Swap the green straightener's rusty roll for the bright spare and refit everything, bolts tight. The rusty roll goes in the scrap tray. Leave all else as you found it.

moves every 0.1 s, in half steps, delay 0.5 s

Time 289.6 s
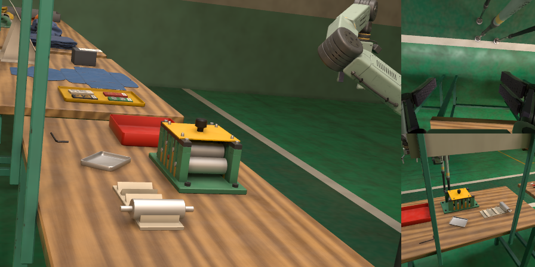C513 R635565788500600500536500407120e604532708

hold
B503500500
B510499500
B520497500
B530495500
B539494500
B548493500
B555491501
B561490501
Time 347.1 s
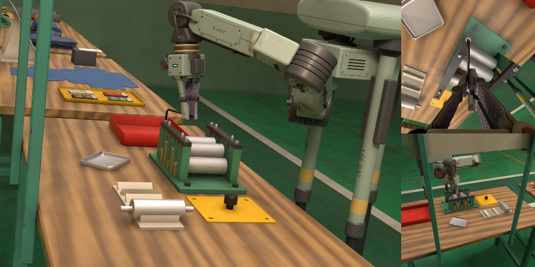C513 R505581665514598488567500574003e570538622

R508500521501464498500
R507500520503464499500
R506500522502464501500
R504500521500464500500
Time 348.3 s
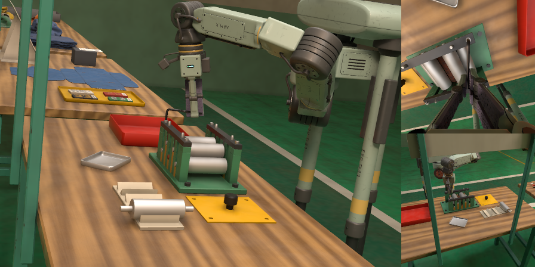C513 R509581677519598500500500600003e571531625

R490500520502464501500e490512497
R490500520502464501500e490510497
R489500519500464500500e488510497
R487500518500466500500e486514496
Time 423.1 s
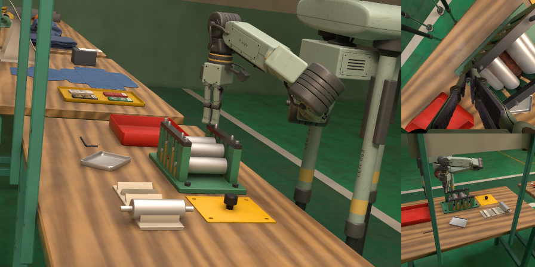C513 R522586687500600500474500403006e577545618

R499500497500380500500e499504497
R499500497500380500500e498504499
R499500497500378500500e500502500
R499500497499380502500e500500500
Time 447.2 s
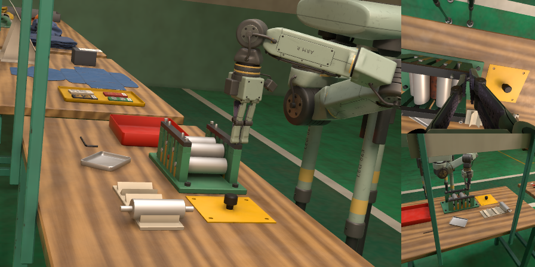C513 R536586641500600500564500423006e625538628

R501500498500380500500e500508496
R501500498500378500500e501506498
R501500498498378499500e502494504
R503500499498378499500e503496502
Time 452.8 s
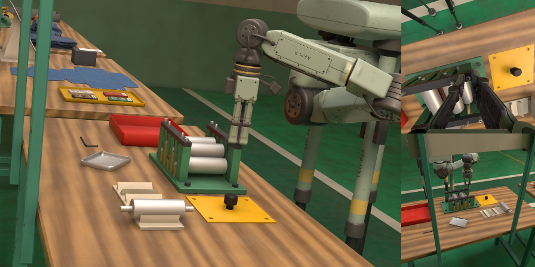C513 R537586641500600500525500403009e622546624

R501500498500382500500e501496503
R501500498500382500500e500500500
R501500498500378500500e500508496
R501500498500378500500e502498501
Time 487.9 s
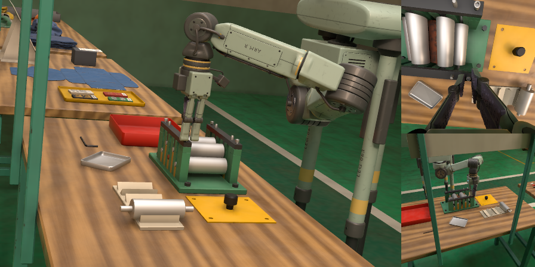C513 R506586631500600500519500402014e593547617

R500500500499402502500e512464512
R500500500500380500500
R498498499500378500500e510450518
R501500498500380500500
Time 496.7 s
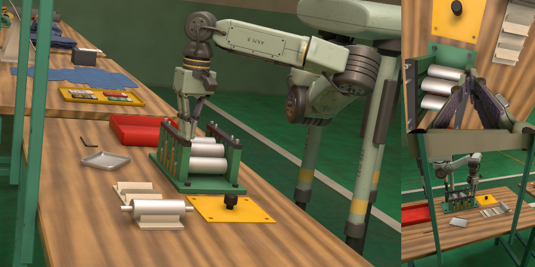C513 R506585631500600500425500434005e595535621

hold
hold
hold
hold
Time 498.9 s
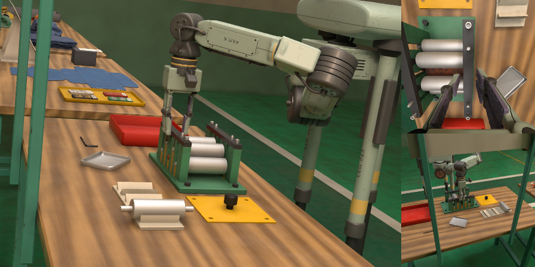C513 R499589654500600499405500470034e581539620

hold
hold
hold
hold
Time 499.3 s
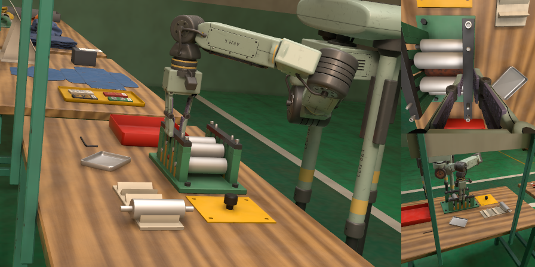C513 R499589654500600500405500470020e582539619

hold
R500494500
R500488500
R500482500
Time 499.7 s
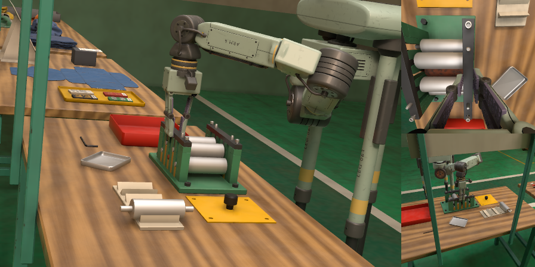C513 R499589654500600500405500470020e582539619

R500480500
hold
R500490500
hold
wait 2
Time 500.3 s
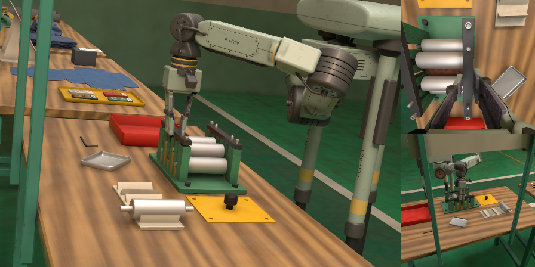C513 R499587654500600500405500470020e582538620

R500472500
R501448503500502500500
R501434514500510500500
R500442528498522499500
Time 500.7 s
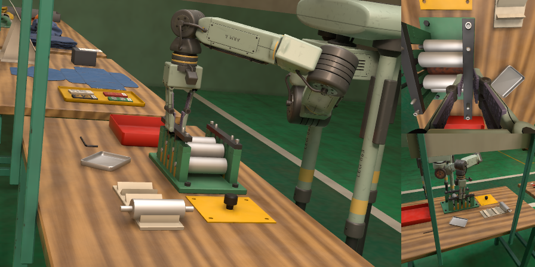C513 R499586654500600500405500470020e582538620

R500462542498538499500
R501482554500548500500
R500496558500550500500e464516497
R501498561500552500500
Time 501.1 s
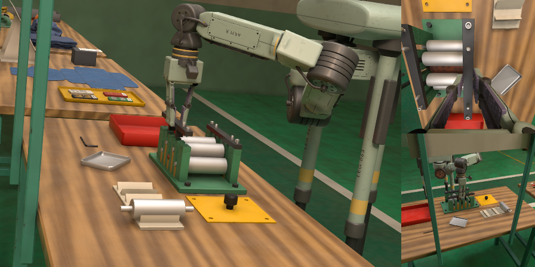C513 R499579654500600500404500471020e581534622

R501498561501552498500
R501498561501552498500
R500498558500550500500
R502498559502552501500
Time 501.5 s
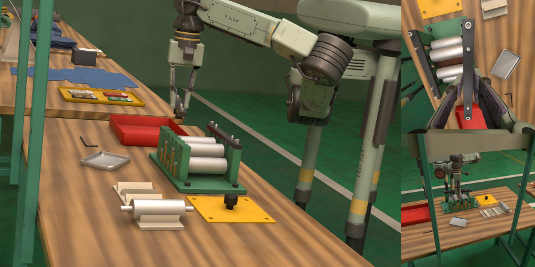C513 R499573664500600499400500499020e575534623

R501498561502554501500
R501496561500552500500
R502496559500550500500
R502498559501552498500e446514517
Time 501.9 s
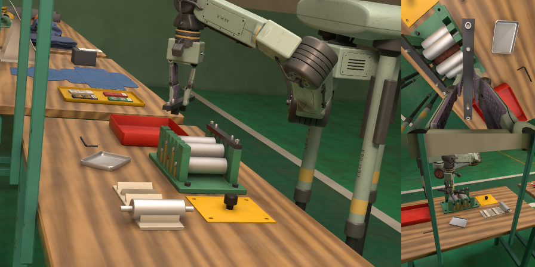C513 R499573676500600499407501536020e566536624

R500498558501552498500
R500502558500550500500
R502518552500544500500
R501536538500534500500
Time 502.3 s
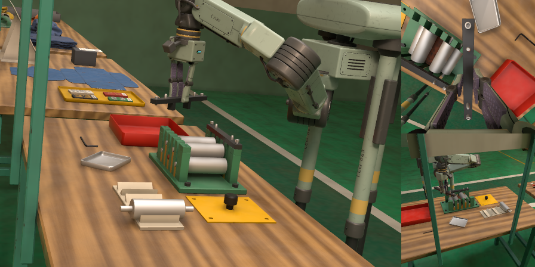C513 R499573689500600499428500569020e556537626

R499552521502518501500
R500560507e502518492
R502564501e515502490
R501562498500500500500e512504491
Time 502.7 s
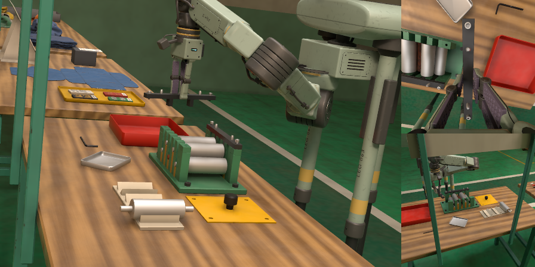C513 R499574702500600499458501591020e545540630

R501562498
R500564500
R500562500
R500556500
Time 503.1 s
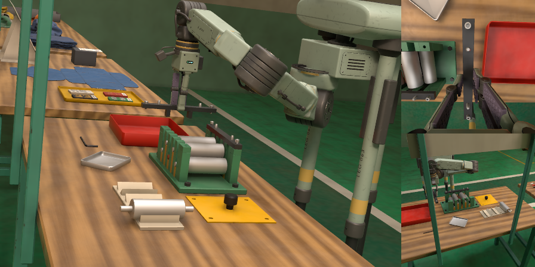C513 R499586706500600500469500595020e544544630

R500542500
R500530500
R500514500
hold
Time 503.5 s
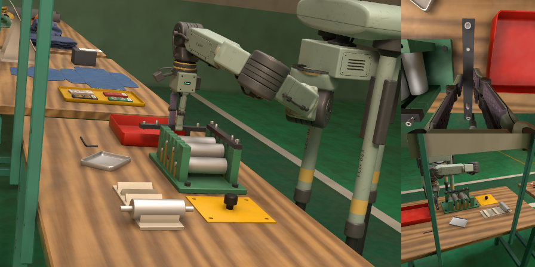C513 R499600706500600500469500595020e544549628

hold
R503502499500500500514
hold
R500502500
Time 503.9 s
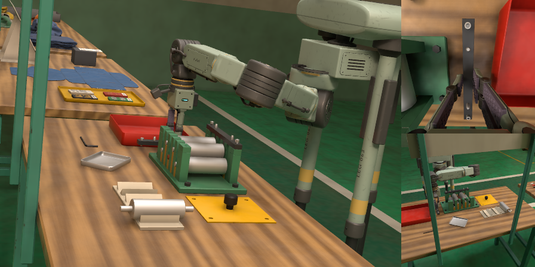C513 R499609705500600500469500595020e544552627

hold
hold
hold
hold
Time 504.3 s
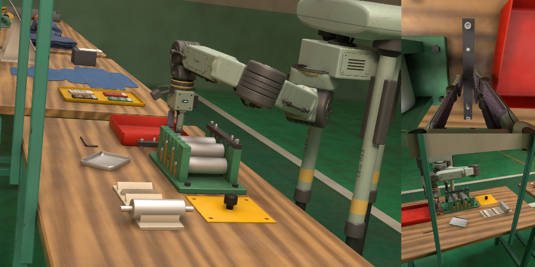C513 R499609705500600500469500595024e544552627

hold
R500480500
R500460500
R501452498500502500500
R503454495500506500500
R511438486500516500500
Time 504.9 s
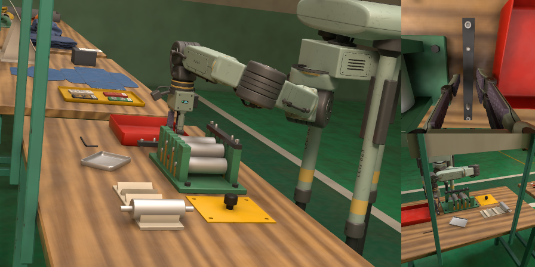C513 R499609705500600500469500595034e544552627

R522420471500530500500e528490489
R534414450498550499500e554480479
R546422434499570497500e576478473
R556444422499586497500e599486466
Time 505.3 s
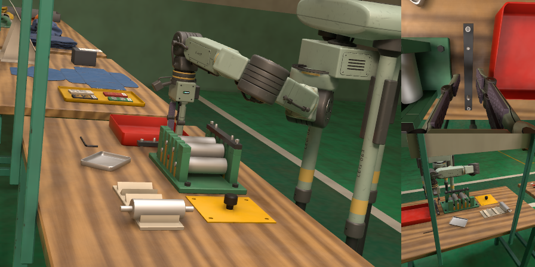C513 R499600705499600500471500596034e545548628

R561470413499592497500e620488467
R563490410498596499500e630494473
R565496411498598499500e640492483
R563498414499594497500e639488497
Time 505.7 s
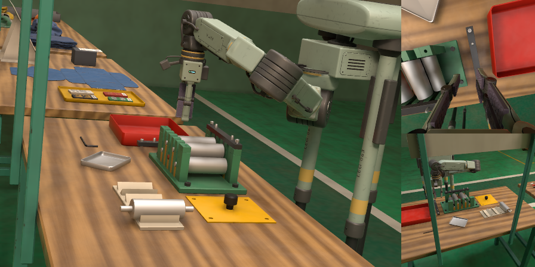C513 R506583696499600500505500600034e556544624

R558502418499588497500e629492507
R544518438499568497500e592506506
R528536461498544499500e556522500
R513546482498522499500e534510502
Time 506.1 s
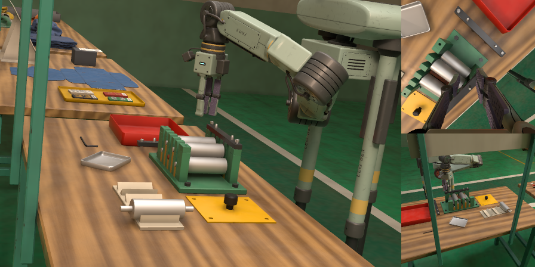C513 R519579678499600500567501574034e583543618

R504546493e526492506
R501528498e515486506
R500512500500500500466e505494503
hold
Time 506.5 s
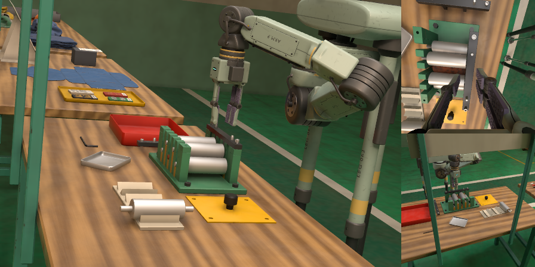C513 R529583664500600500594500533034e603544619

hold
hold
hold
hold
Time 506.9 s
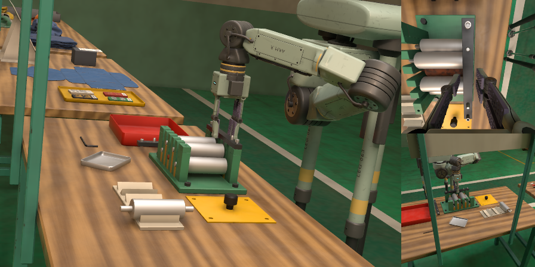C513 R529589664500600499595500530034e607543620

hold
hold
hold
hold
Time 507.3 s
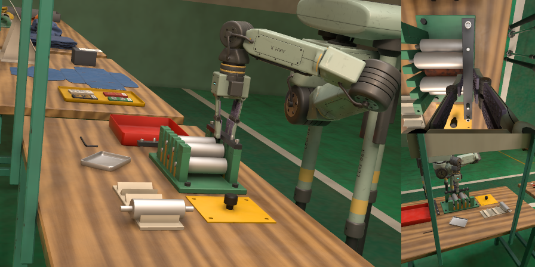C513 R529589664500600499595500530020e607543620

R500492500
R500486500
R500482500
R500482500
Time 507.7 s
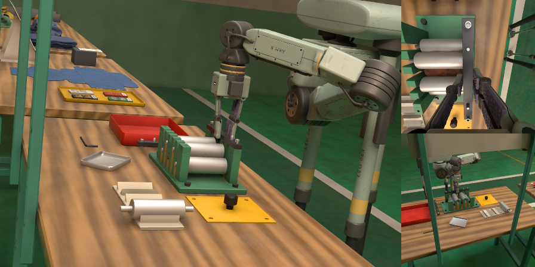C513 R529589664500600499595500530020e607543620

R500486500
hold
hold
hold
R500482500
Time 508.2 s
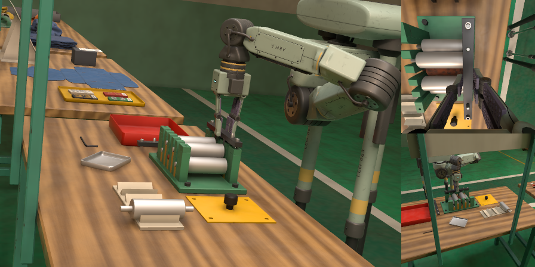C513 R529587664500600500595500530020e607542620

R503466499
R512462488
R525468470
R545478448e570506519
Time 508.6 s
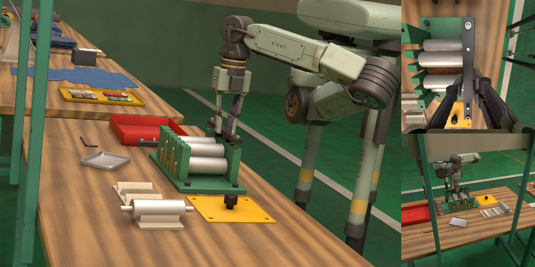C513 R529586664500600500595500530020e607542620

R564490428500498500500e603504534
R576496415e619500550
R577498413e610496558
R573500416e593498558
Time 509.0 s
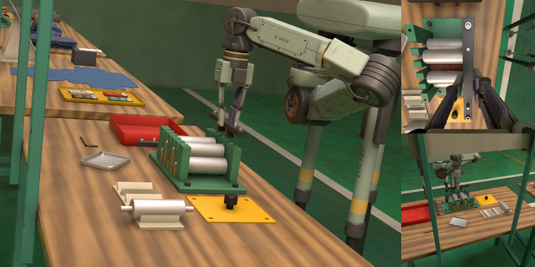C513 R532579661500600499595500530020e610541621

R567504423e575498554
R548524447e553498543
R527546470e532508524
R509558489e514520504
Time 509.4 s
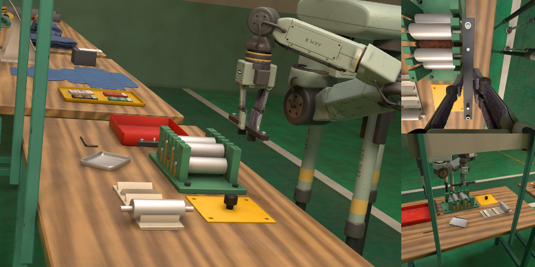C513 R546579644499600500595501531020e632542630

R502564497e508528495
R500566500e506530494
R499564502e506528494
R499558502
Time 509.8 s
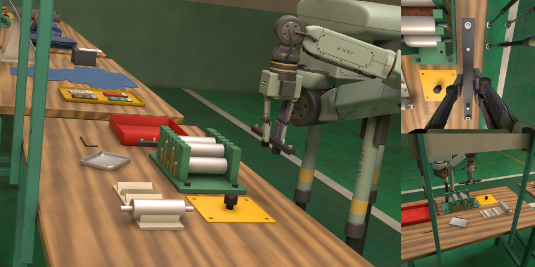C513 R557584633500600500595501531020e645543639

R499552502
R500542500
R500532500
R502514501
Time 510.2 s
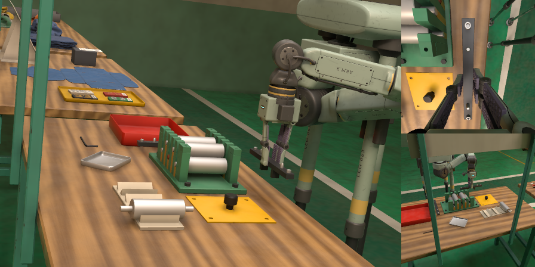C513 R557598632500600499595500531020e647550638

hold
hold
hold
R500500500500500500514
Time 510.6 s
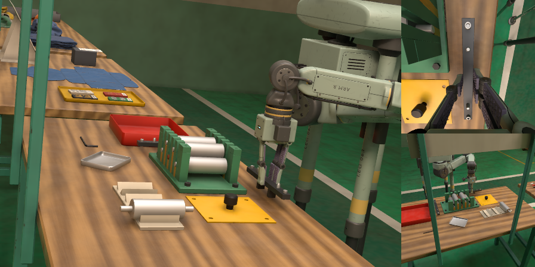C513 R557608632500600500595500531020e647554637

hold
hold
hold
hold
hold
